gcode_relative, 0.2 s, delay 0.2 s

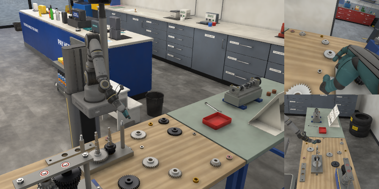R 492 -5 995, 16 51 -85, 95 -31 -1, 27, tips 13 12 91, 13 66 92, 5 37 62. Base. Camera 1614 -727 1733, -74 53 -41, 59 81 0

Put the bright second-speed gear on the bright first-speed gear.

G91 G1 X-9.8 Y16.3 Z-33.9 A-0.2 B-0.3 C4.0 S26.6
